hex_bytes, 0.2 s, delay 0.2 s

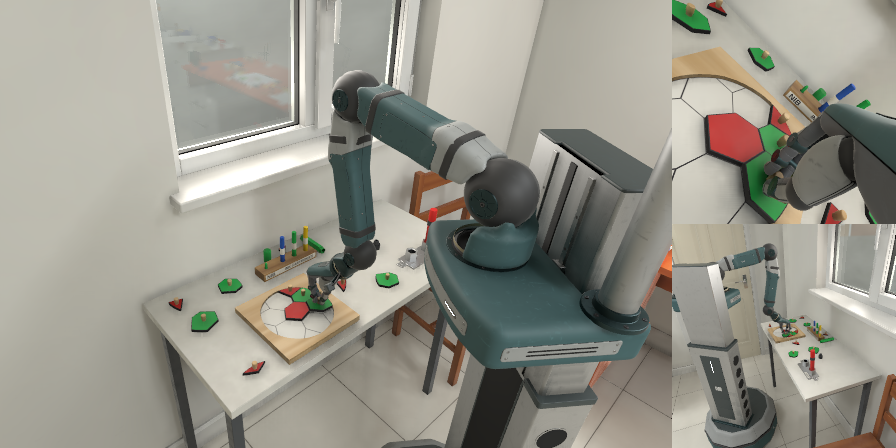R -13 814 945, -3 100 2, -68 -3 73, 3, tips 14 34 125, 24 51 126, 6 55 126. Base. Camera 859, 2 52 85, 100 -4 0

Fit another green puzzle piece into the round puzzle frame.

7F980F8188017E97E0FFF80F7F8809800800800800800800800800800
